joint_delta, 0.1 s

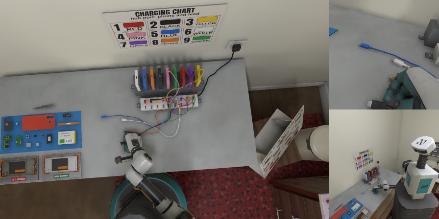R joints -17 7 108 -2 -48 55, 389 -261 817, 27 36 -89, 77 -64 -2, 7, tips 18 31 106, 18 62 108, 7 45 65, -10 42 58, -22 41 53. Torso joints 430. Base. Camera 206 -383 2091, 13 -11 -99, -69 -72 -1

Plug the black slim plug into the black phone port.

R507530510572471464501t500499500i499502501m500500501r500500500l500500501 B500500500
